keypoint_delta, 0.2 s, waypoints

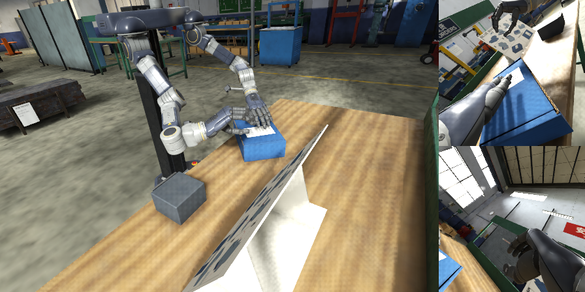R 64 327 637, 88 45 10, 44 -89 15, 22, tips 15 28 124, 21 65 125, 4 65 125, -13 66 122, -28 68 109. L 120 467 907, 5 98 -20, -19 21 96, 27, tips 55 -104 74, 27 -143 97, 2 -149 107, -18 -142 100, -39 -121 88. Base. Camera 521, -4 53 85, 100 8 0

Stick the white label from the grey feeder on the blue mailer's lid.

R500500500503496501499504500t500500500i500499500m500500500r500500500l500500500 L499454521500498499498502508t500500500i500501500m500499499r500498499l499498497 B500500500
